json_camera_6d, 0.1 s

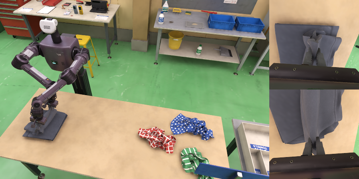R -744 167 1614, -33 61 72, -92 -37 -10, 9. L -783 293 1491, -32 61 72, -93 -34 -13, 11. Base. Camera 2217, 1 -70 -72
{"right": {"position": [-0.744, 0.167, 1.614], "rotation": [-0.210, 0.695, -0.688, -0.922, -0.375, -0.098], "gripper": 0.009}, "left": {"position": [-0.783, 0.293, 1.491], "rotation": [-0.162, 0.714, -0.681, -0.933, -0.336, -0.130], "gripper": 0.011}, "base": [0.000, 0.000, 0.000]}

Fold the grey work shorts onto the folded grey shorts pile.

{"right": {"position": [-0.725, 0.183, 1.626], "rotation": [-0.210, 0.696, -0.686, -0.935, -0.348, -0.067], "gripper": 0.005}, "left": {"position": [-0.764, 0.309, 1.503], "rotation": [-0.162, 0.714, -0.682, -0.944, -0.314, -0.105], "gripper": 0.006}, "base": [0.000, 0.000, 0.000]}
